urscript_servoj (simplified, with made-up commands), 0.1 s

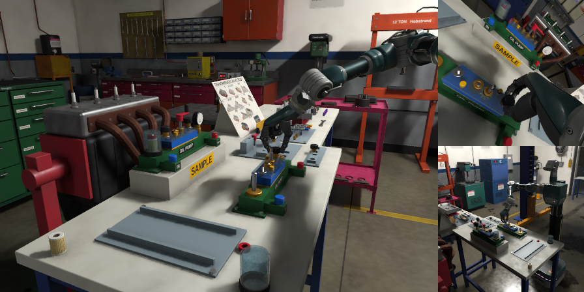R joints 100 74 -117 119 -129 49 -121, 505 -272 105, -1 0 -100, 100 4 -1, 21, tips 15 27 124, 25 62 126, 6 63 125, -10 42 57, -21 41 52. Torso joints 730. Base. Camera 268 651 392, 41 -87 -28, -91 -42 -1
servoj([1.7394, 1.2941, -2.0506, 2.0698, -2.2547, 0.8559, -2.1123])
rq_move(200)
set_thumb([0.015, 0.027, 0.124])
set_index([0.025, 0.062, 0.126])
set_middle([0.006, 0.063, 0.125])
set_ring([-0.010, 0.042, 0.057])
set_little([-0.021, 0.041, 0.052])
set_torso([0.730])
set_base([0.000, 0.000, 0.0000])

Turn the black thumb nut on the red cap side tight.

servoj([1.6562, 1.1925, -1.9674, 2.1083, -2.3884, 1.2038, -1.5923])
rq_move(239)
set_thumb([0.018, 0.052, 0.116])
set_index([0.022, 0.049, 0.121])
set_middle([0.006, 0.052, 0.120])
set_ring([-0.010, 0.042, 0.056])
set_little([-0.021, 0.041, 0.051])
